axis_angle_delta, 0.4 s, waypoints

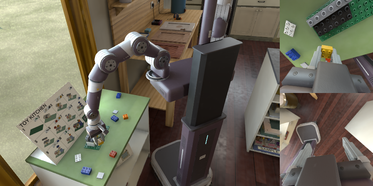R 261 -397 306, 0 0 -100, 0 -100 0, 94. L 17 586 75, -1 0 -100, 23 -97 0, 30. Base. Camera -754 634 945, 74 -30 -60, -41 -91 -5

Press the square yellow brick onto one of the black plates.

right position: 0.0 0.0 0.0
left position: 5.6 -0.9 2.8; rotation: -0.01 -0.01 1.00 25.1; gripper: 0.0
base: 0.0 0.0 0.0
